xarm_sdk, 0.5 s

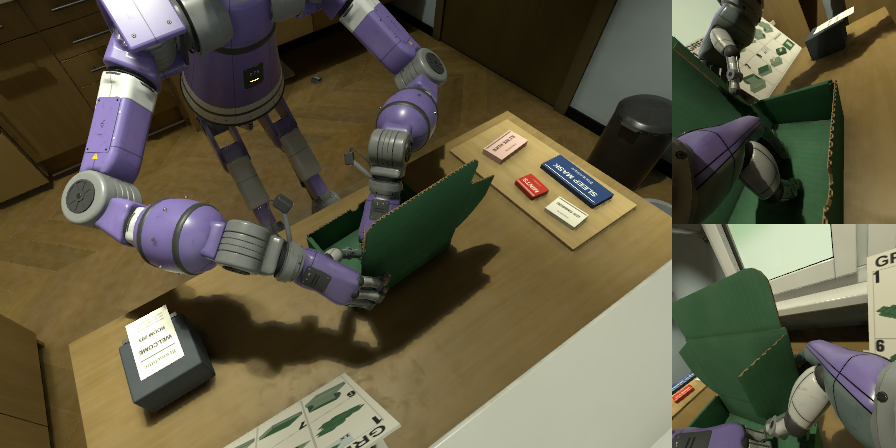R 595 -88 132, -6 76 -65, 100 8 0, 51, tips 15 8 124, 19 75 125, 4 74 125, -13 75 121. L 507 -19 17, 1 -1 -100, -63 77 -2, 33, tips 18 -26 123, 21 -74 125, 4 -75 125, -13 -75 121. Base. Camera 874 -295 722, -53 29 -79, 58 81 -9
right.set_servo_cartesian([595.2, -87.5, 132.2, -179.6, -49.8, 94.4])
right.set_gripper_position(454)
right.move_thumb(14.8, 8.4, 124.0)
right.move_index(19.1, 75.3, 125.4)
right.move_middle(3.8, 74.0, 125.3)
right.move_ring(-12.6, 75.0, 121.2)
left.set_servo_cartesian([507.4, -18.7, 16.6, -179.1, -0.2, -140.7])
left.set_gripper_position(294)
left.move_thumb(18.0, -26.2, 122.9)
left.move_index(20.8, -73.9, 124.8)
left.move_middle(3.8, -74.8, 124.8)
left.move_ring(-12.8, -74.8, 121.1)
base.move(0.0, 0.0, 0.0)

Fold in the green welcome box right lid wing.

right.set_servo_cartesian([593.4, -104.4, 131.1, -179.5, -49.8, 94.3])
right.set_gripper_position(423)
right.move_thumb(15.1, 13.0, 123.9)
right.move_index(20.3, 75.0, 124.9)
right.move_middle(3.8, 74.9, 125.4)
right.move_ring(-12.7, 75.8, 121.1)
left.set_servo_cartesian([505.2, -15.4, 2.6, -180.3, -0.1, -140.7])
left.set_gripper_position(352)
left.move_thumb(14.8, -18.4, 124.5)
left.move_index(21.7, -72.8, 125.1)
left.move_middle(3.5, -75.0, 126.0)
left.move_ring(-12.8, -74.9, 121.0)
